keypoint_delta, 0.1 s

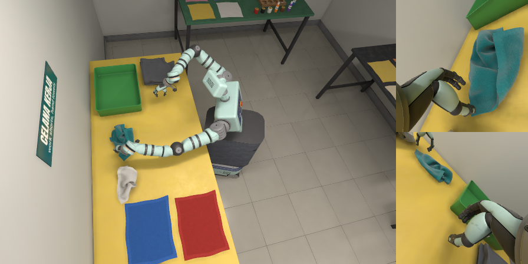R -150 1371 1077, 0 100 0, -99 0 -16, 40, tips 13 13 104, 18 66 106, 3 66 105. L -378 1474 655, 0 100 1, 94 1 -33, 47, tips 10 -10 105, 20 -69 105, 3 -69 105. Base. Camera 1532, 8 87 49, 100 -9 0

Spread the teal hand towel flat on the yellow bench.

R500500500504500500496500499t500500500i500500500m500500500 L499510500503501497495500501t501500500i499500500m501500500 B500500500
